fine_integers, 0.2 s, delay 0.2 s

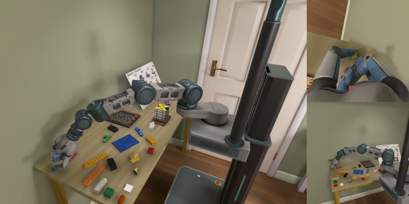R 676 571 39, 41 39 -82, 85 -49 19, 29, tips 0 -24 157, -23 0 97, 0 24 158, 14 0 132. Base. Camera 29 945 701, 35 -81 -47, -91 -42 4
67553,57089,3893,-24579,-15155,-8810,2894,0,-2415,15732,-2272,0,9740,0,2379,15773,1379,0,13167,0,0,0

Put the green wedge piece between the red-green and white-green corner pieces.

67574,57180,2451,-24557,-15142,-8873,2879,0,-2410,15734,-2337,0,9844,0,2369,15777,1602,0,12898,2,0,-4
